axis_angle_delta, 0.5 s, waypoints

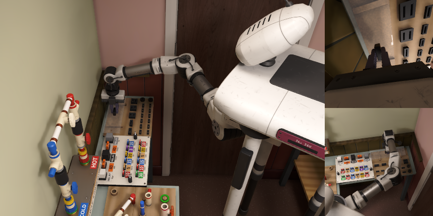R 859 -37 51, 1 0 -100, -84 -54 -1, 14. Base. Camera -33 845 1156, 42 -62 -66, -82 -57 1

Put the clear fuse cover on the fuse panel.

position: -6.5 4.0 7.0; rotation: -0.03 -0.11 0.99 0.2; gripper: 0.0
base: 0.0 0.0 0.0
